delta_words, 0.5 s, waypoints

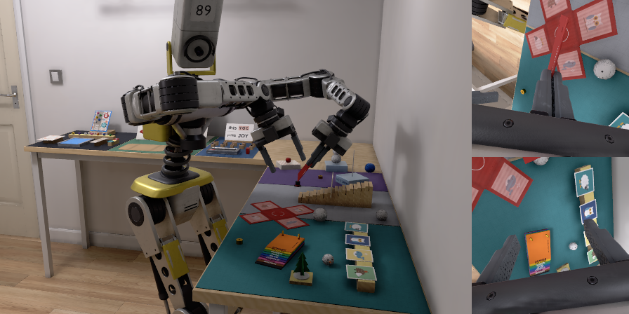R 144 309 1195, 43 90 -11, 86 -44 -25, 82. L 227 333 1282, -57 82 9, 81 58 -13, 1. Base. Camera 512, 0 24 97, 100 0 0

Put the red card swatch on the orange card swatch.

R right 30 down 3 away 74 tipnear 4 ccw 8 tipright 17 L left 7 up 18 near 47 tipaway 2 ccw 2 tipleft 11 close 1 B500500500
